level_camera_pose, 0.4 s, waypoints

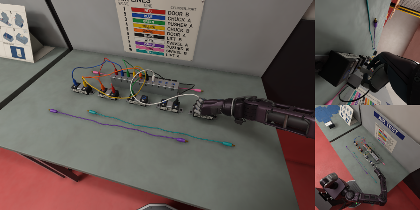R 167 471 407, -37 38 85, -90 9 -43, 2, tips 15 28 90, 16 48 92, 5 37 53, -8 37 46, -18 36 42. Base. Head 0 50. Camera 532, 0 77 64, 100 0 0
R542618352463538585410509457002t500500500i500500500m500500500r500500500l500500500 B500500500 E500500

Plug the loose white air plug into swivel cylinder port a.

R543620352457538582410492457000t503522487i504479484r500500501l500499501 E501500
